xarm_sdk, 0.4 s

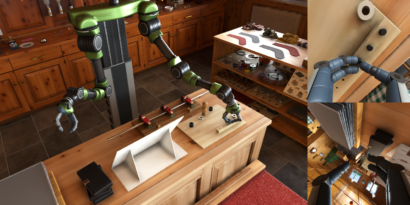R 434 -556 1146, 77 -32 -55, -9 80 -60, 41, tips 0 -30 145, 12 29 147, -12 29 147. L 745 395 906, 0 0 -100, 86 50 0, 2, tips 0 11 129, 12 -10 131, -12 -7 130. Base. Camera 1503 -664 1967, -69 43 -58, 56 83 -6
right.set_servo_cartesian([434.1, -555.5, 1146.3, -132.6, 35.8, -141.1])
right.set_gripper_position(279)
right.move_thumb(0.0, -29.8, 145.4)
right.move_index(11.5, 28.7, 146.5)
right.move_middle(-11.5, 28.6, 146.6)
left.set_servo_cartesian([745.1, 394.5, 905.9, 179.8, 0.0, 120.3])
left.set_gripper_position(13)
left.move_thumb(0.0, 10.7, 129.2)
left.move_index(11.5, -10.2, 131.2)
left.move_middle(-11.5, -6.6, 130.0)
base.move(0.0, 0.0, 0.0)

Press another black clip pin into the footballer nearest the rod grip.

right.set_servo_cartesian([433.8, -555.5, 1146.5, -132.6, 35.8, -141.1])
right.move_thumb(0.0, -30.2, 145.9)
right.move_index(11.5, 28.5, 147.0)
right.move_middle(-11.5, 28.4, 147.1)
left.set_servo_cartesian([744.9, 394.6, 913.6, 179.8, 0.1, 120.3])
left.set_gripper_position(0)
left.move_thumb(0.0, 8.3, 128.0)
left.move_index(11.5, -7.1, 130.0)
left.move_middle(-11.5, -7.1, 129.9)
base.move(0.0, -0.2, 0.0)
